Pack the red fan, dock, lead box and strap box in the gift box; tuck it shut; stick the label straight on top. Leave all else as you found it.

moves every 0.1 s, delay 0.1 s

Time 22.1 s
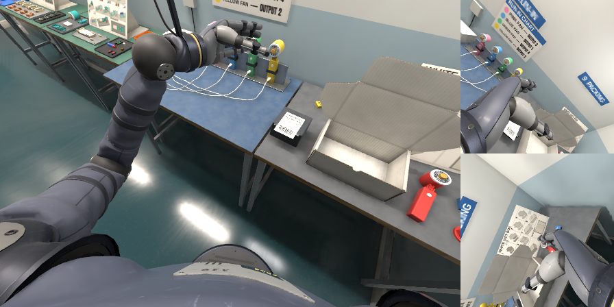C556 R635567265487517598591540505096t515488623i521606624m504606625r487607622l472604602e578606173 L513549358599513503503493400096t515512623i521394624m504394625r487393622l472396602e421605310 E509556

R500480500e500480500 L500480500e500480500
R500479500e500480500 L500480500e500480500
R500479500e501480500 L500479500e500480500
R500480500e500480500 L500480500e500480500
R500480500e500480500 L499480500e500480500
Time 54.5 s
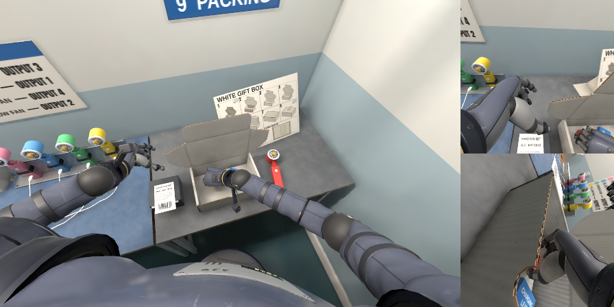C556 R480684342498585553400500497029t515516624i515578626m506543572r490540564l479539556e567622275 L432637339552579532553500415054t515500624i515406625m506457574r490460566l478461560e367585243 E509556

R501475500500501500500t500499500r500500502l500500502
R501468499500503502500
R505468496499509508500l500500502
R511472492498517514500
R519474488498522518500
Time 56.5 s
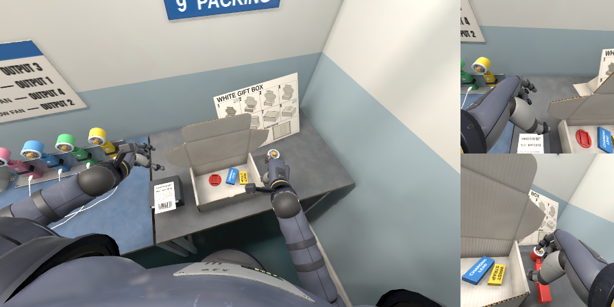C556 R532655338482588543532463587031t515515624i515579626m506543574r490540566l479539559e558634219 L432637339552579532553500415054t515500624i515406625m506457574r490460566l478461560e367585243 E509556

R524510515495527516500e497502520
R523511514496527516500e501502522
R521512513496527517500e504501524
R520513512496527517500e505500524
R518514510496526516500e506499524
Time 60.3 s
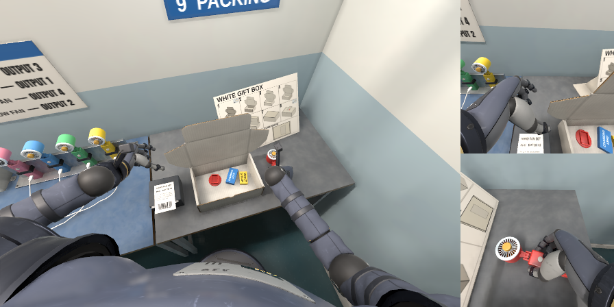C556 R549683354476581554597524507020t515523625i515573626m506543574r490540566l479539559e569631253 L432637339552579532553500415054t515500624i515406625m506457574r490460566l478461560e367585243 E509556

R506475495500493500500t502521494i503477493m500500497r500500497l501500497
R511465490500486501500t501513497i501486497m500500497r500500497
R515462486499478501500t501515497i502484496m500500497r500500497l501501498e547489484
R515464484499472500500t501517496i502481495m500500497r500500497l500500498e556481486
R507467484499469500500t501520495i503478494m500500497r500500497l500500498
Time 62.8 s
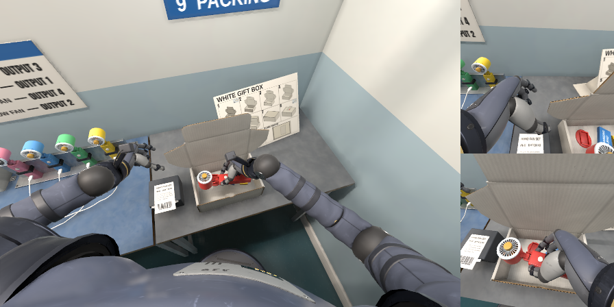C556 R491656329447580474489524596018t515524624i514570625m507545563r490542556l478542551e582622267 L432637339552579532553500415054t515500624i515406625m506457574r490460566l478461560e367585243 E509556

R500534499
R500537499
R500535500
R500530500500500500500
R501524499
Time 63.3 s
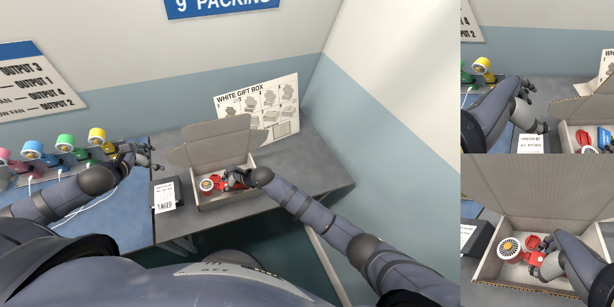C556 R490674328447580474489524596018t515524624i514570625m507545563r490542556l478542551e579625263 L432637339552579532553500415054t515500624i515406625m506457574r490460566l478461560e367585243 E509556

R501515499e498500500
R500507500e500499502
hold
hold
hold
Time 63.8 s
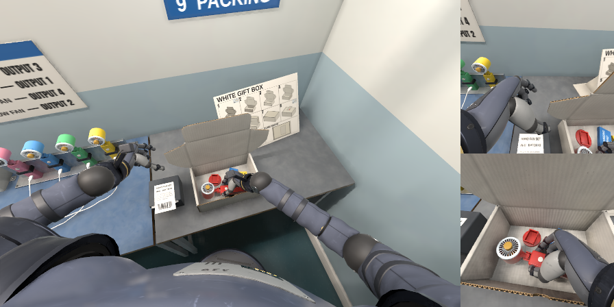C556 R490681329447580474489524596018t515524624i514570625m507545563r490542556l478542551e578625263 L432637339552579532553500415054t515500624i515406625m506457574r490460566l478461560e367585243 E509556

R500501500t500512497i502487497 Lt500492500i500508500
R500502500t500501500i500500501 L500499500t500489500i500512500
Rt500499500i500502500 Lt500489500i500512500
R500500499t500498500i500503500 L500499500t500490500i500512500
R500494500t500498500i500504500 L500499500t500490500i500505500
R500486500t500493500i500508500m500499503r500499502l500499502 Lt500491500i500505500
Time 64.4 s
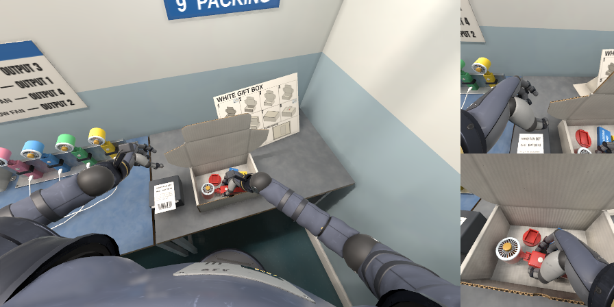C556 R490682328447580474489524596022t514521624i514572625m507545563r490542556l478542551e578625263 L432637339552579532553500415034t515488625i515421625m506457574r490460566l478461560e367585243 E509556

R500475500t501493500m500499506r500497503l500499504 Lt501500500i500504500
R503466502i501504500r500499506l500499503 Lt501493499i501514498m500500498r500500498l501500498
R515462510501500502500m500500506r500499504l501499505 Lt500498500i500503500m500499500r500501500l501500500
R529463517502501503500m500499505 Lt501487498i501510498m500500499r500500499l500500499
R541467521503501502500m500499504r500500502l501499504 Lt500501500i500495501m500500502r500500501l500500501
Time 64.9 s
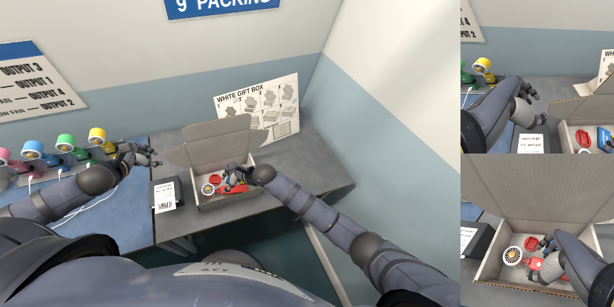C556 R493667330446580475489523597033t515514624i515580626m507544569r490540562l478540555e583623265 L432637339553579532553500415019t515478624i516432625m506457573r490460565l479461559e367585243 E509556

R547470522503501502500m500500503r500500502l500500502 Lm500500501
R550474522504502501500r500500502 Li499493501
R552477521504503500500r500500502l500500501e533478498
R554480521504503500500r500500502
R554482522505503500500
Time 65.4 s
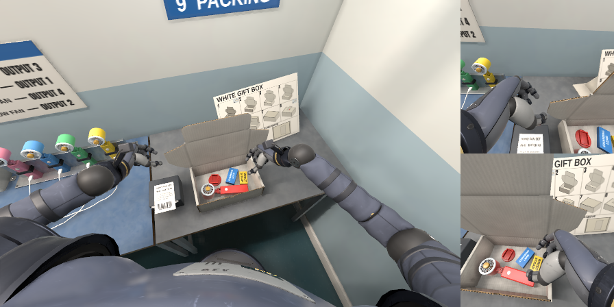C556 R518651342443580482492516598033t515514624i515580626m507544574r490540565l478539559e600613265 L432637339553579532553500415022t515479624i515427625m506457574r490460566l479461560e367585243 E509556

R552484526506503500500
R547485532507503501500
R530484541507502502500
R513483547506501503500
R499485539504500503500
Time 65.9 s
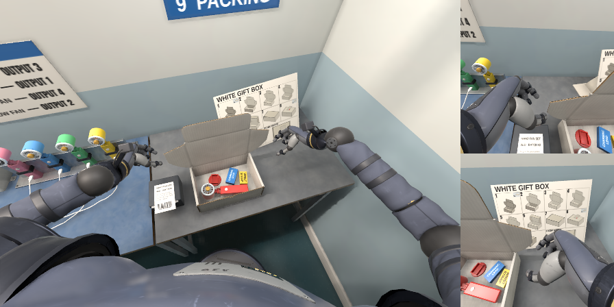C556 R543642360441581495497505600033t515514624i515580626m507544574r490540566l478539560e609604266 L432636339552579532553500415022t515479624i515427625m506457574r490460566l479461560e367585243 E509556

R493489525503500502500
R494494511
hold
hold
hold
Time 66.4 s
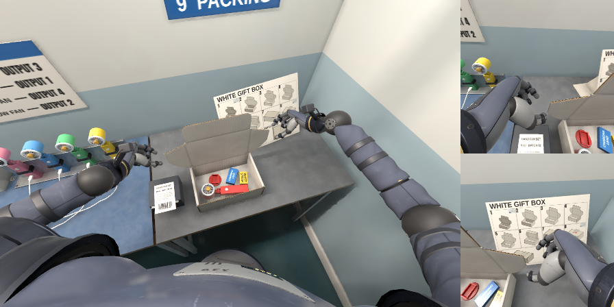C556 R542637372439579498497500600033t515514624i515580626m507544574r490540566l479539560e604603274 L432637339552579532553500415022t515479624i515427625m506457574r490460566l479461560e367585243 E509556

R497502499t500504501i500496500 L503502501t500496500i500504500
R493503498t500505501i500495500 L506503502t500495500i500505500
R488503496t500505500i500495500 L511504503i500505500
R485504495t500505500i500494500 L515505503t500496500i500506500
R484504494t500505500i500494500 L517504504t500497500i500505500
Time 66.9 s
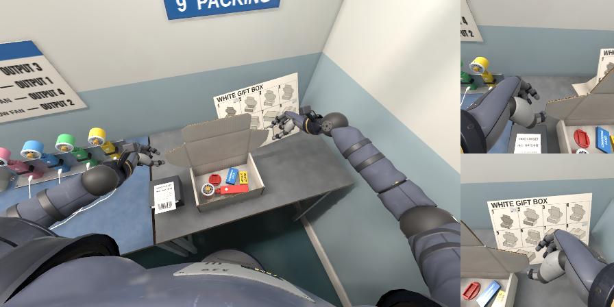C556 R539638371439579498497500600026t515518625i515575626m507544574r490540566l479539560e603604274 L435638340552579532553500415016t515475624i515431626m506457574r490460566l479461560e369588244 E509556

R484503495t500504500i500494500 L516504505t500497500i500506500
R487503496t500505500i500494500 L513503504t499496500i500506500
R491503497t500505500i500494500 L509502502500501500500i501506500
Rt500505500i500494500 Lt500496500i501506500e501501504
R499500500t500506500i500494500 Lt500496500i501506500
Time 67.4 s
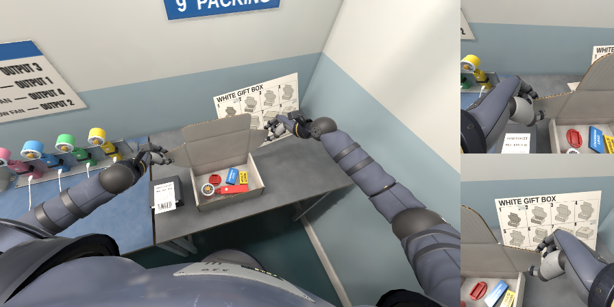C556 R532640368439579498497500600015t515525625i515566626m507544574r490540566l479539560e600607274 L442640342553579532552500415006t515470624i516440626m506457574r490460566l479461560e373597248 E509556

R500499500t499506500i500494500 Lt500496500i500506500
Rt500505500i501493500 Lt500496500i501506499
Rt500506500i501493500 Lt500496500
Rt500506500i501493500 Lt500496500i500502499
Rt500506499i501494499 Lt500496500
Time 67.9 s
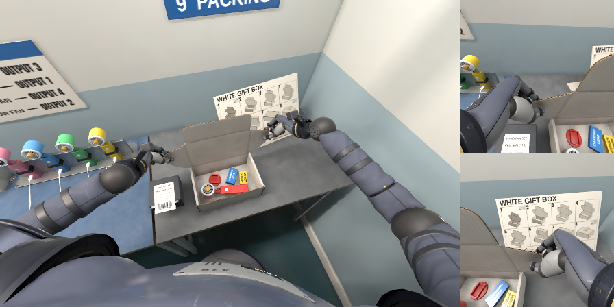C556 R532640368439579498497500600002t515533625i516556626m507544574r490540566l479539560e600607274 L443640342553579532552500415000t515464624i517448626m506457574r490460566l479461560e373597248 E509556

Rt500506499 Lt500497499i500504499
Rt500503500i500498500 Lt501493498i502509497m500500498r500500498l500499498
Rt500505498i501493498m500500499r500500499l500500499 Lt501489496i502514495m500500497r500500497l501500497
Rt501510497i502488496m500500497r500500497l500500497 Lt501489496m500500497l501500497
Rt501513495i502486494l501500497 Lt501488496i502513495m500500497r500500497l501500497
